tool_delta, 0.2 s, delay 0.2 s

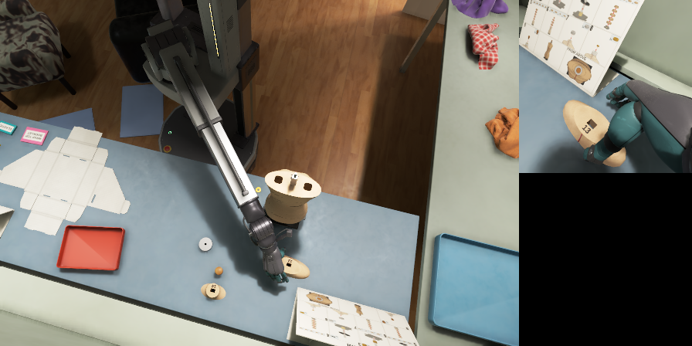R 101 1380 121, 39 92 0, 1 -1 -100, 93, tips 15 -10 122, 21 103 119, 4 102 123, -13 103 120, -28 97 101. Base. Camera 2178, 0 94 34, 100 0 0

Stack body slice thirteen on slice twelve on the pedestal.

R498499518499500502494t500506500i500495501m500495500r500496499l501499501 B500500500
